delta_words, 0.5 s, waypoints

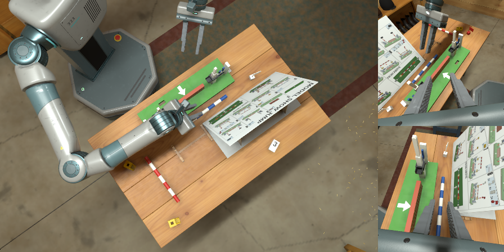R 36 1319 255, 47 82 33, 56 1 -83, 30. L 11 1197 470, -13 76 -63, -98 0 19, 44. Base. Camera 2292, 0 99 14, 100 -1 0

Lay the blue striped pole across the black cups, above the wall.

R right 23 down 85 away 10 ccw 2 L right 72 up 56 away 142 ccw 29 B500500500
